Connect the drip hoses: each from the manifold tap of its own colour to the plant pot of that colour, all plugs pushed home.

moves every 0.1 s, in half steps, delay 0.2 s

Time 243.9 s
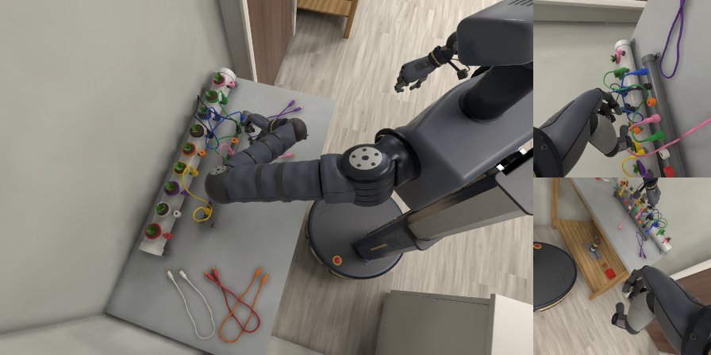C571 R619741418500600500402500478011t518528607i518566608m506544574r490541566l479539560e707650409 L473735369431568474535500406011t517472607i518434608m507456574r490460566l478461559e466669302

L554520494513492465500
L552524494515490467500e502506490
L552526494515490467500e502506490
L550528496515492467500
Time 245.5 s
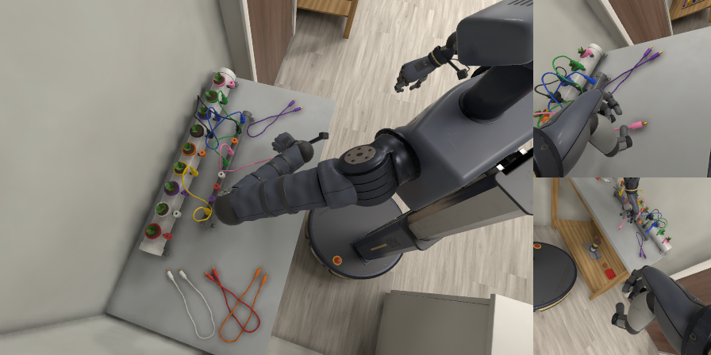C571 R619741418500600500402500478011t518528607i518566608m506544574r490541566l479539560e707650409 L508762367500600500553499415011t517472607i518434608m507456574r490460566l478461559e470680292

L500500500
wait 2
L498510500496512508500
L496520500495524514500
L496526500493530518500
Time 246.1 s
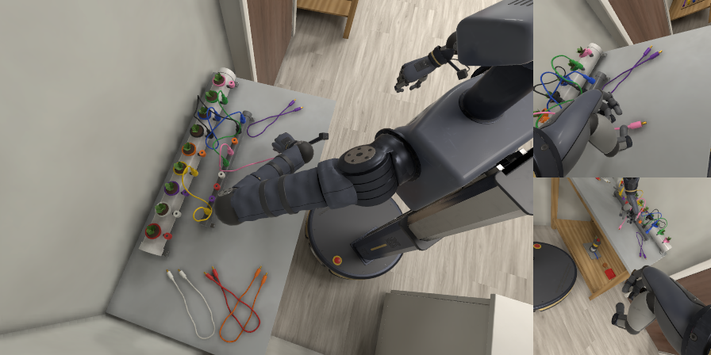C571 R619741418500600500402500478011t518528607i518566608m506544574r490541566l479539560e707650409 L507762367500600499552500415011t517472607i518434608m507456574r490460566l478461559e470680292

L496528500493528516500
L498534500494518510500
L500540500
L502538498
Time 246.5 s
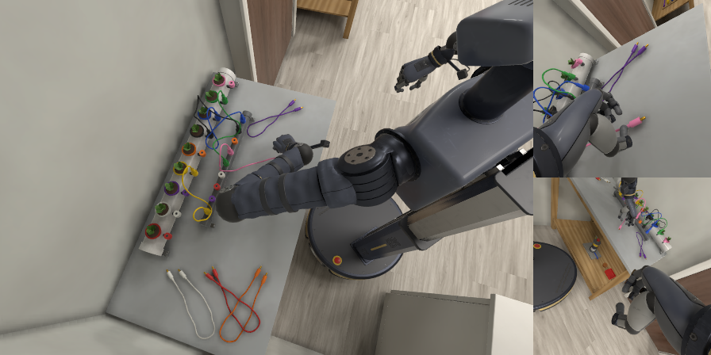C571 R619741418500600500402500478011t518528607i518566608m506544574r490541566l479539560e707650409 L506768367487599495534500406011t517472607i518434608m507456574r490460566l478461559e471682295

L500528498
L500520500
L500514500e502504508
hold
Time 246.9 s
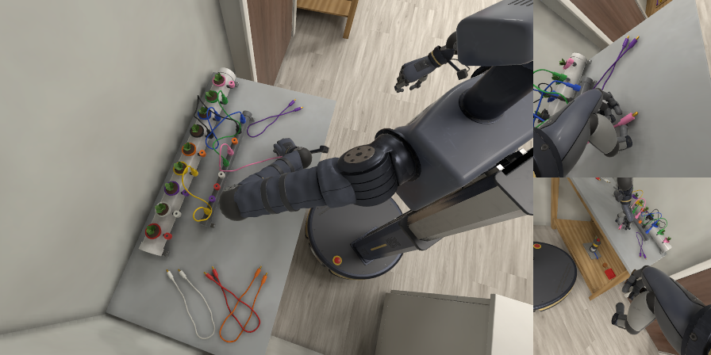C571 R619741418500600500402500478011t518528607i518566608m506544574r490541566l479539560e707650409 L506775367486599495533500406011t517472607i518434608m507456574r490460566l478461559e473685296

hold
hold
Lt500495500i500505500
hold
Li500505500
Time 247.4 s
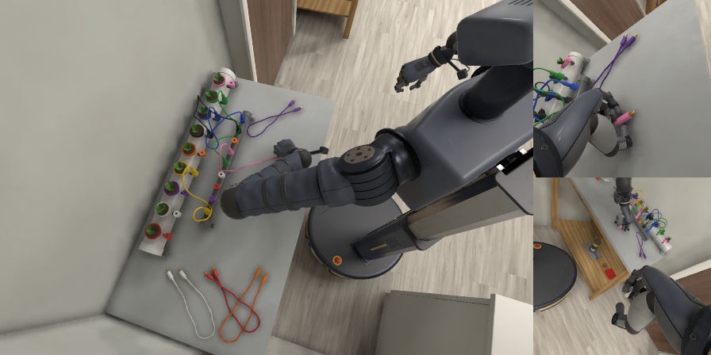C571 R619741418500600500402500478011t518528607i518566608m506544574r490541566l479539560e707650409 L506776367486599495533500406011t517472607i518434608m507456574r490460566l478461559e473685297

Li501505500
Li501505500
Lt500501499i500501499
Lt501495496i501506496m500500499r500500499
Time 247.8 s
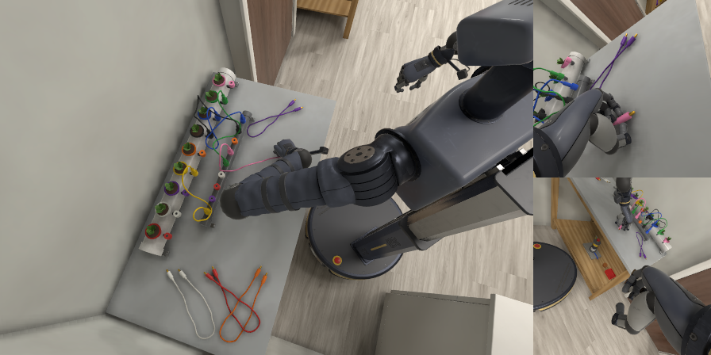C571 R619741418500600500402500478011t518528607i518566608m506544574r490541566l479539560e707650409 L506776367486599495533500406003t517467607i518440609m507456574r490460566l478461559e473685297

Lt502487492i502512492m500500497r500500497l501500497
Lt502483490i503516490
Lt502484492m500500497r500500497
Lt502483492i503517491m500500497r500500497l501499498
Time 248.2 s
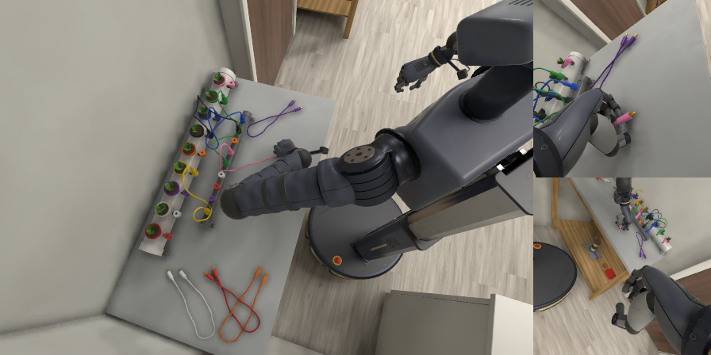C571 R619741418500600500402500478011t518528607i518566608m506544574r490541566l479539560e707650409 L506776367486599495533500406001t518465605i519443607m507456572r490460564l479461557e473685297

Lm500500497r500500497l500499498
Li502517490m500500497r500500497l500500498
Li503517489m500500497r500500497l500500498
hold
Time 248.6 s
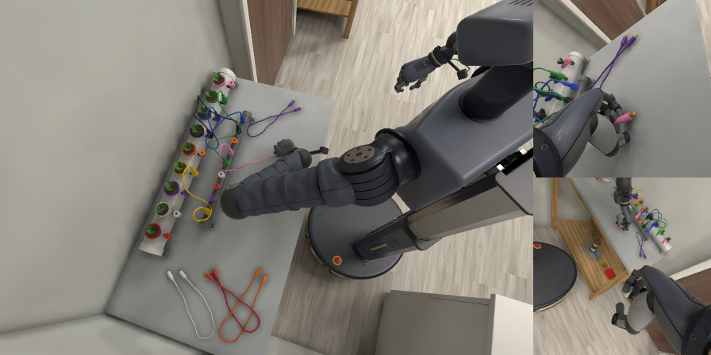C571 R619741418500600500402500478011t518528607i518566608m506544574r490541566l479539560e707650409 L506776367486599495533500406000t517465605i520443608m507456568r490460561l479460555e473685297

L500494502t503483490m500500497r500499498l500499498
L500484502
L496470506500502504500
L494456512498504508500m500499498r499499499l500499499
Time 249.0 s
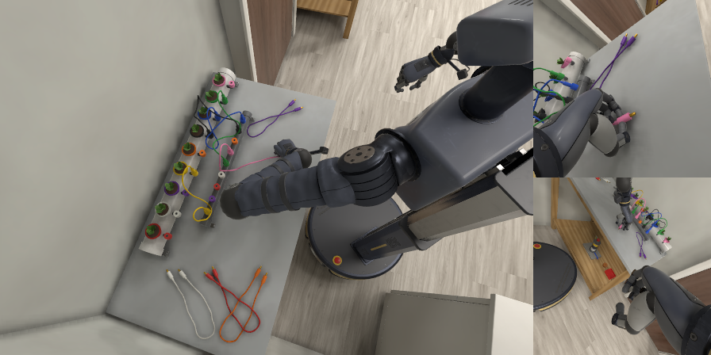C571 R619741418500600500402500478011t518528607i518566608m506544574r490541566l479539560e707650409 L506776367486599495533500406000t517465606i519443608m507456565r491460558l479459552e472684296

L489442524495506516500
L484432541491508524500e490480542
L480430553489512530500r500499499e492480558
L476432559491514532500e496480562
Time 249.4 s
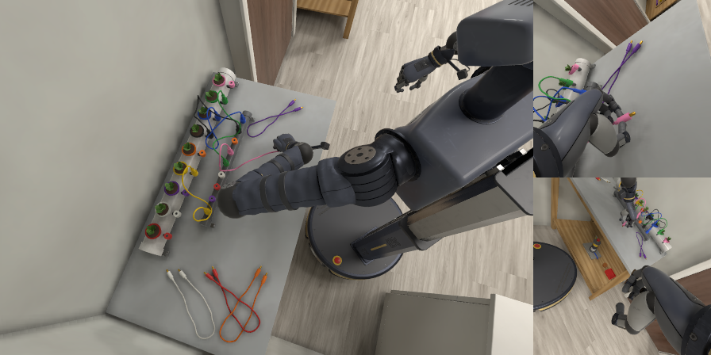C571 R619741418500600501402500478011t518528607i518566608m506544574r490541566l479539560e707650409 L504765371478597493530500405001t517465606i519443608m507455563r490459557l478458551e470681300

L472438563491512534500
L470442565493512534500
L471444569493512534500
L469448571495512532500e506478562
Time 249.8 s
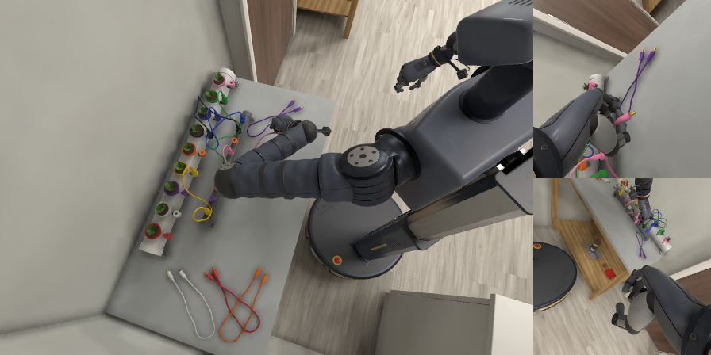C571 R619741418500600500402500478011t518528607i518566608m506544574r490541566l479539560e707650409 L497751384454588490521500402001t518465606i519443608m507455562r490458556l478458551e470677313

L469450573495512534500e508478562
L467452573495514534500e510478558
L467456571497514534500e512478554
L463458571499512534500
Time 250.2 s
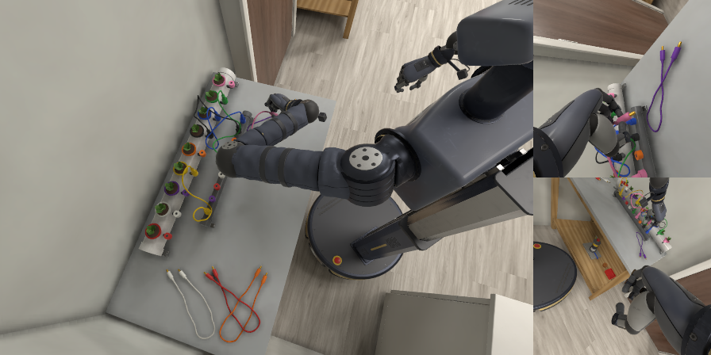C571 R619741418500600500402500478011t518528607i518566608m506544574r490541566l479539560e707650409 L490739399433574492512500401001t518465606i519443608m507455562r490458556l478458551e472673326

L463462573499512534500
L461466576499514532500
L457472576499514534500e518486541
L453482576501512534500e522490543
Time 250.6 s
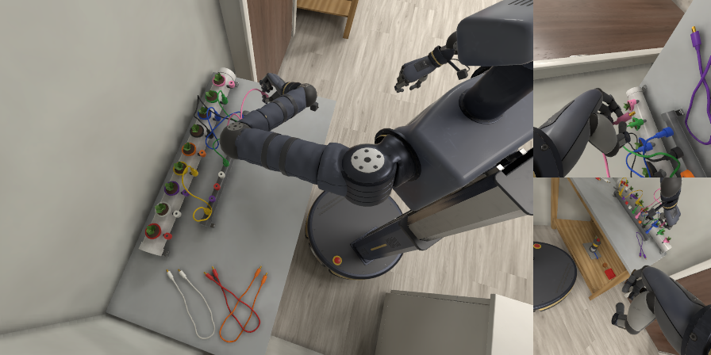C571 R619741418500600501402500478011t518528607i518566608m506544574r490541566l479539560e707650409 L481730415416555498502500400001t518465606i519443608m507455562r490458556l478458551e475669336

L451496574503512534500e526502541
L447510570503514532500e527512537
L446530560503514530500e531524533
L448556542503510524500
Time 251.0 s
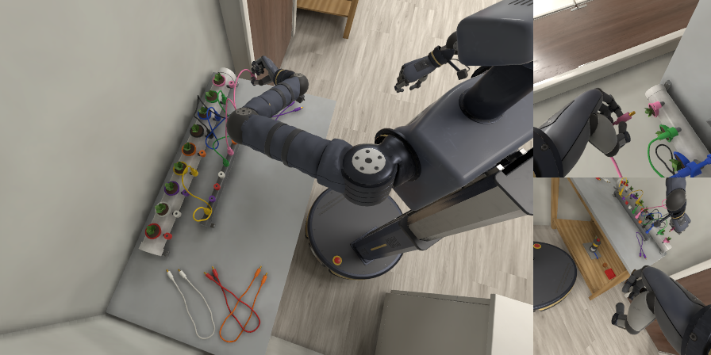C571 R619741418500600500402500478011t518528607i518566608m506544574r490541566l479539560e707650409 L470726431406532506494500400001t518465605i518443608m507455562r490458556l478458551e480669345

L447564524503508516500
L440552512
L440532506
L448516504
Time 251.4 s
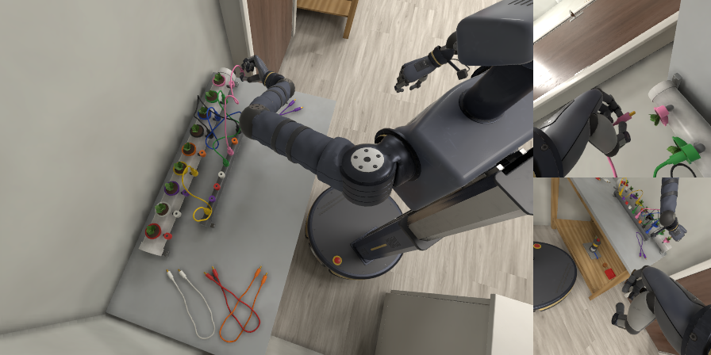C571 R619741418500600500402500478011t518528607i518566608m506544574r490541566l479539560e707650409 L458736440402517512487500401001t518465605i519443608m507455562r490458556l478458551e486677349

L460508504
L470504503
L482502503
L492504500
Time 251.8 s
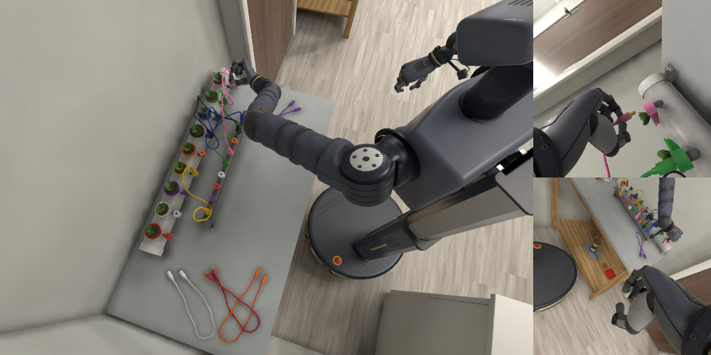C571 R619741418500600500402500478011t518528607i518566608m506544574r490541566l479539560e707650409 L448739441402517513487500401001t518465605i519443608m507455562r490458556l478458551e487678349

L500506500
hold
L500502500
hold
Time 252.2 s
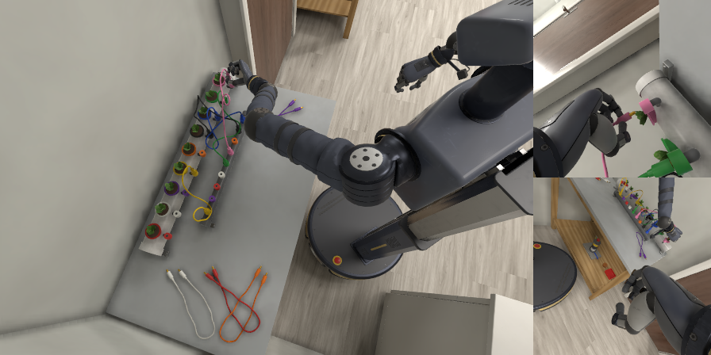C571 R619741418500600500402500478011t518528607i518566608m506544574r490541566l479539560e707650409 L447740441402517513487500401001t518465605i518443608m507455562r490458556l478458551e488679349

hold
Lt502484492i504517488r500499499
hold
L500504498
L500512498
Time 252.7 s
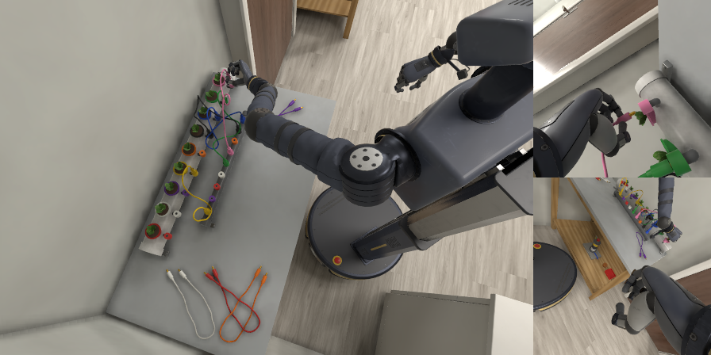C571 R619741418500600500402500478011t518528607i518566608m506544574r490541566l479539560e707650409 L447740441402517513487500401001t518465606i519443608m507455562r490457556l478458551e488679349

L500518498
L500514500
L500508500
L502504500
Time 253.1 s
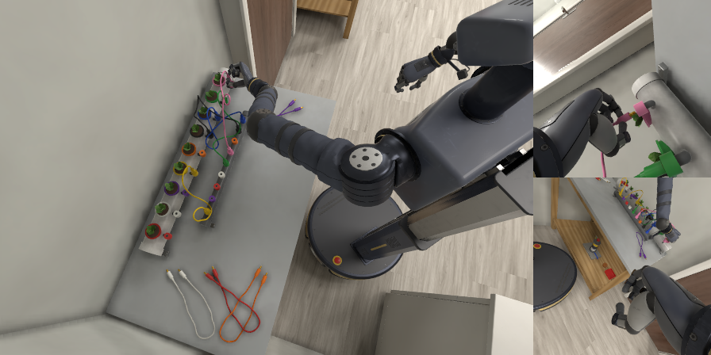C571 R619741418500600500402500478011t518528607i518566608m506544574r490541566l479539560e707650409 L447743441402517513487500401001t518465606i519444608m507455562r490457556l478458551e489681349

L504504498
L502504496
L502506496
L504506498
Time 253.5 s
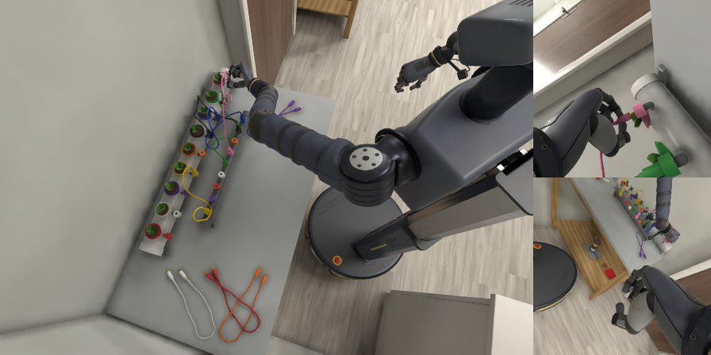C571 R620741418500600501402500478011t518528607i518566608m506544574r490541566l479539560e707650409 L447743441402517513487501401001t518465606i519443608m507455562r490457556l478458551e490682349

L504506498
L504508494
L502510496498500500500
L498508500
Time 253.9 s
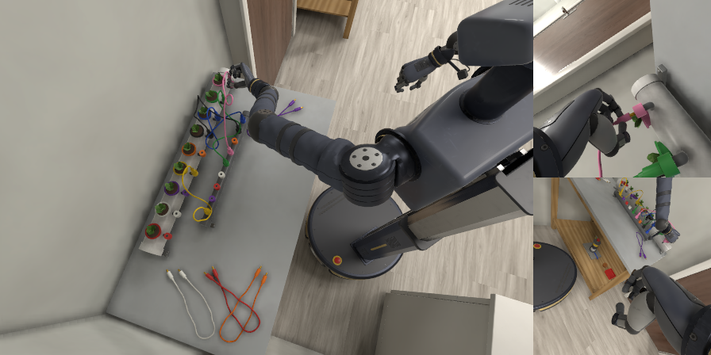C571 R620741418500600500402500478011t518528607i518566608m506544574r490541566l479539560e707650409 L448744441402517513487501401001t518465606i519443608m507455562r490457556l478458551e490682349

L498508502
L500508500e504498506
hold
hold
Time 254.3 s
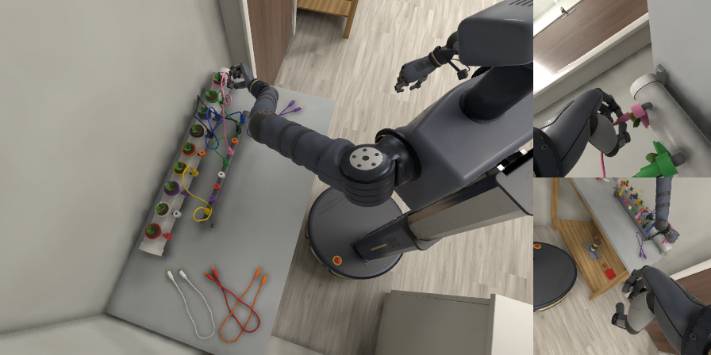C571 R620741418500600501402500478011t518528607i518566608m506544574r490541566l479539560e707650409 L447744441402517513487500401001t518465606i519443608m507455562r490457556l478458551e490682350

hold
hold
L504510498
L504512498
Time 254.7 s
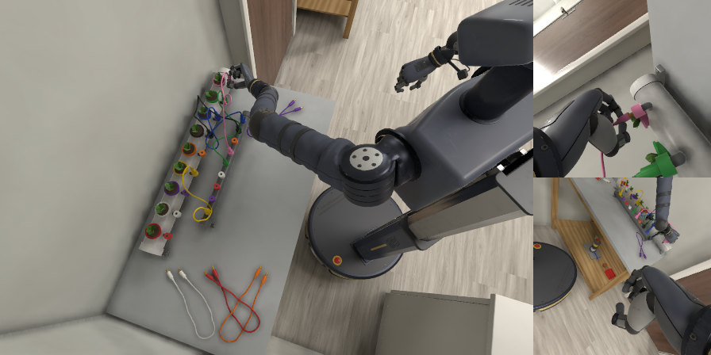C571 R620741418500600501402500478011t518528607i518566608m506544574r490541566l479539560e707650409 L447744441402517513487500401001t517465606i519443608m507455562r490457556l478458551e490682350

L502512500
L498514502
L500514500
hold
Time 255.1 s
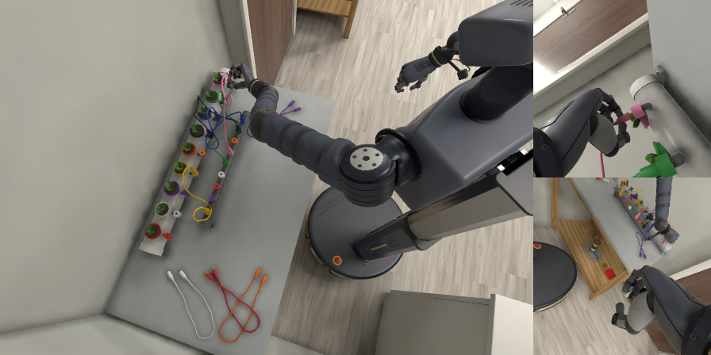C571 R620741418500600501402500478011t518528607i518566608m506544574r490541566l479539560e707650409 L447744441402517513487500401001t517465606i519443608m507455562r490457556l478458551e491682351

hold
L502512498
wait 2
L506512494498508498500
L508512492498512498500
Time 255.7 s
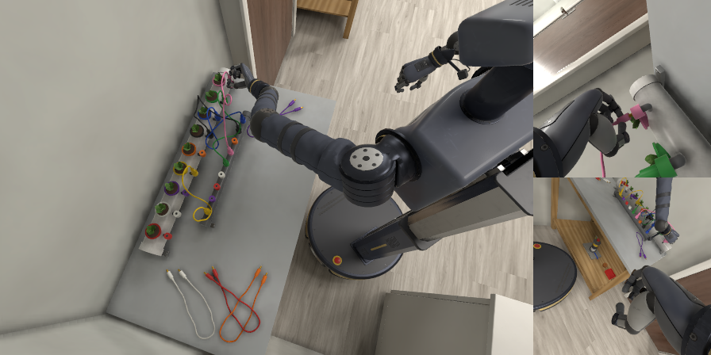C571 R620741418500600501402500478011t518528607i518566608m506544574r490541566l479539560e707650409 L447744441402517513487500401001t516465606i519443608m507455562r490457556l478458551e491682351

L500512498500496500500
L494512502500480500500
L498510502498488500500
L502510498498504500500t504483491
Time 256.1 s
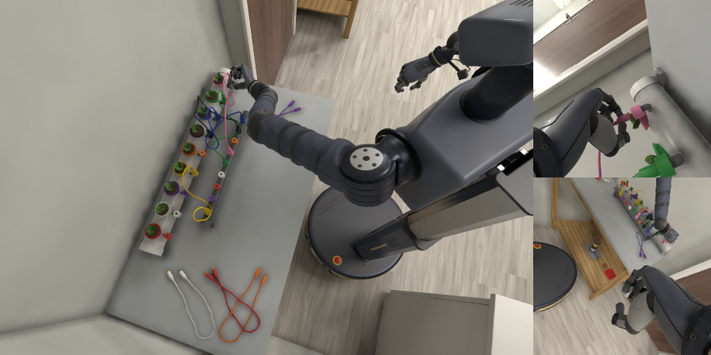C571 R619741417500600501402500478011t518528607i518566608m506544574r490541566l479539560e707650409 L447745441402517512487501401001t517465606i519443607m507455562r490457556l478458551e492683351

L502510496498508500500
hold
hold
L502510498
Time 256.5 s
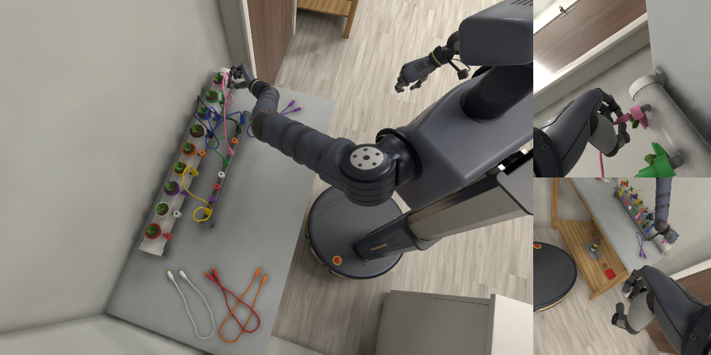C571 R620741418500600501402500478011t518528607i518566608m506544574r490541566l479539560e707650409 L448745441402517512488500401001t517465606i519443607m507455562r490457556l478458551e491683350

hold
hold
hold
L500506498t503487494i503513492
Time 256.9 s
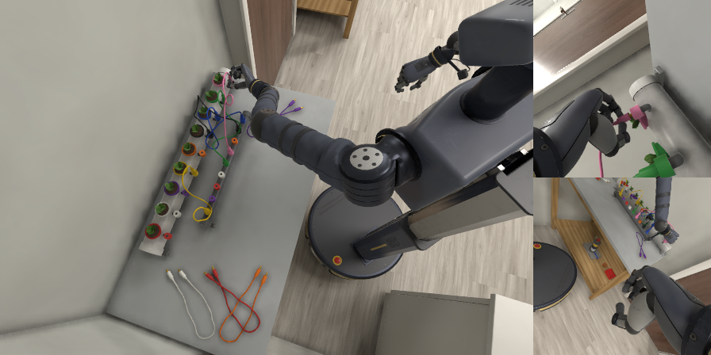C571 R620741418500600500402500478011t518528607i518566608m506544574r490541566l479539560e707650409 L448745441402517512488500401001t517465606i519444607m507455562r490457556l478458551e491683350

L502500498t501495498i501505498
L502498498t500501500i500499500
L500496500t500502500i500498500
L502484502t500503500i500497499
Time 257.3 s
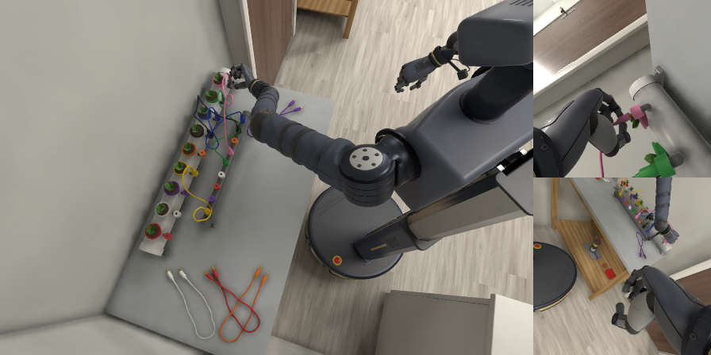C571 R620741418500600500402500478011t518528607i518566608m506544574r490541566l479539560e707650409 L448745441402517512488500401002t518466607i518443608m507455562r490457556l478458551e490682350

L506474504t500503500
L504478502
Lt499501499
Lt499499499i499498500m500501503r500501502l500501501
